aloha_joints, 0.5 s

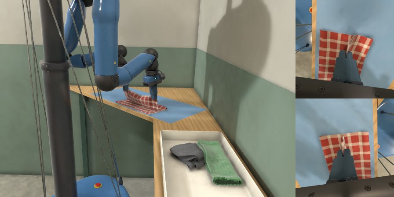R joints -30 -9 119 -2 -102 -80, 359 -61 883, 14 5 -99, -93 -33 -15, 2. L joints -20 -28 133 -5 -98 -51, 280 163 883, 14 4 -99, 93 33 15, 2. Torso joints 730. Base. Camera -202 -1193 1241, 40 87 -28, 91 -42 2
[-0.347, -0.487, 2.321, -0.086, -1.713, -0.898, 0.02, -0.522, -0.166, 2.083, -0.027, -1.774, -1.398, 0.02, 0.730, 0.000, 0.000, 0.000]

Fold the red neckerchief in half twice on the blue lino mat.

[-0.091, -0.168, 2.195, -0.041, -1.901, -1.152, 0.00, -0.457, 0.181, 1.804, -0.008, -1.892, -1.460, 0.00, 0.730, 0.000, 0.000, 0.000]
